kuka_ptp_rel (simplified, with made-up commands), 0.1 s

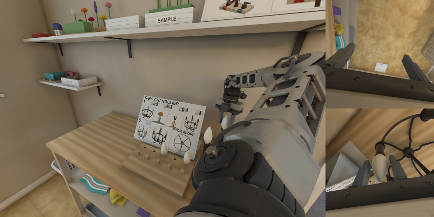R joints 47 123 -82 67 -56 73 55, 71 -731 1053, 0 0 -100, -91 42 0, 44. L joints 149 14 -119 75 -34 98 -130, 398 66 1327, 0 0 -100, 0 100 0, 110. Torso joints 478. Base. Head -62 24. Camera 83 -82 1386, 43 -81 -41, -88 -47 0

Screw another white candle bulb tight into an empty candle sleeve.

R: PTP_REL {A1 1.03, A2 -0.42, A3 0.27, A4 -0.18, A5 -1.57, A6 0.94, A7 -11.94}
L: PTP_REL {A1 -0.09, A2 -0.06, A3 -0.02, A4 -0.12, A5 -0.02, A6 0.02, A7 -0.06}
